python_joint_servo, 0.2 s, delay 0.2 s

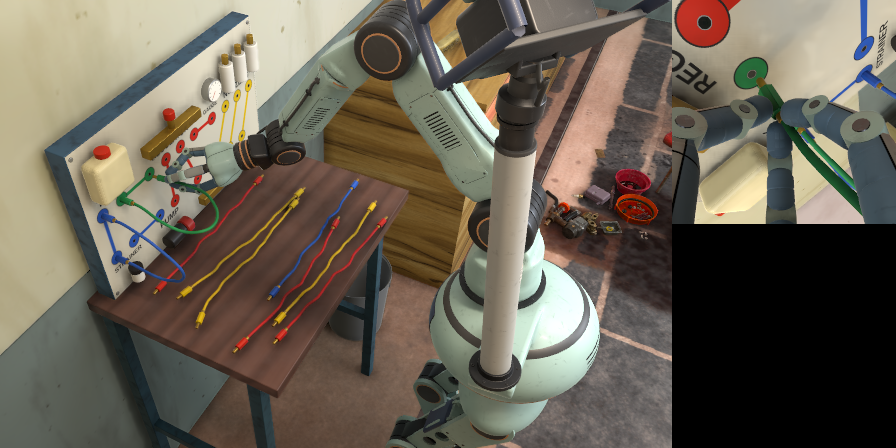R joints -1 28 114 -43 -46 -92, 637 137 1064, 80 51 -33, -60 70 -38, 8, tips 0 -17 146, 9 2 145, -9 2 145. Torso joints 289. Base. Camera -132 911 1948, 32 -64 -70, -89 -45 1
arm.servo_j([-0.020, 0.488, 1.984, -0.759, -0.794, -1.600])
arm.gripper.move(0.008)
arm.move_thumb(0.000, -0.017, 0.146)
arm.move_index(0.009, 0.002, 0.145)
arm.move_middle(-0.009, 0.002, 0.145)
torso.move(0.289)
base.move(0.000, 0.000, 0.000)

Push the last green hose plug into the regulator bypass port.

arm.servo_j([-0.021, 0.488, 1.985, -0.758, -0.795, -1.600])
arm.gripper.move(0.000)
arm.move_thumb(0.000, -0.014, 0.147)
arm.move_index(0.000, 0.001, 0.141)
arm.move_middle(-0.001, 0.000, 0.141)
